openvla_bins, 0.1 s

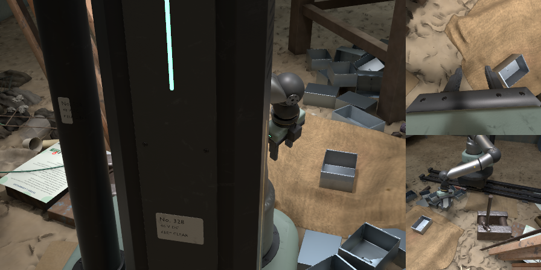R 206 37 1364, 5 64 77, 72 -55 41, 49. Base. Camera 951, -2 -86 -51

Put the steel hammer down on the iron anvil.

113 125 123 136 137 135 114 128 128 128
